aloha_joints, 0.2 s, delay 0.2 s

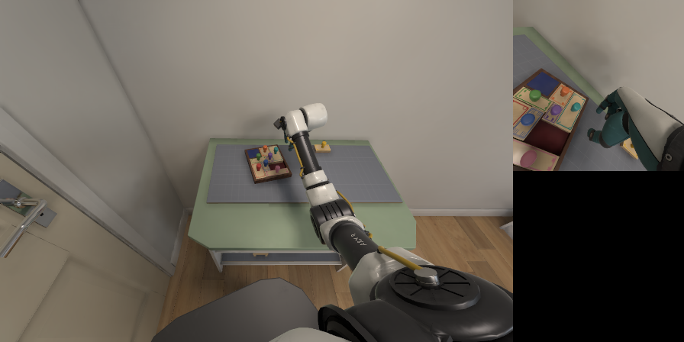R joints 38 22 82 15 -80 6, 606 -400 91, -2 0 -100, 98 -18 -1, 21, tips 15 22 125, 15 72 126, 6 43 73, -10 40 64, -21 39 58. Torso joints 306. Base. Camera 99 -34 622, 60 -26 -76, -38 -93 2
[0.661, 0.379, 1.426, 0.267, -1.402, 0.111, 0.22, 0.015, 0.022, 0.125, 0.015, 0.072, 0.126, 0.006, 0.043, 0.073, -0.010, 0.040, 0.064, -0.021, 0.039, 0.058, 0.306, 0.000, 0.000, 0.000]

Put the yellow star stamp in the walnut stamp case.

[0.746, 0.608, 1.157, 0.569, -1.259, -0.144, 0.21, 0.015, 0.022, 0.125, 0.015, 0.072, 0.125, 0.006, 0.043, 0.074, -0.010, 0.040, 0.066, -0.021, 0.039, 0.059, 0.306, 0.000, 0.000, 0.000]
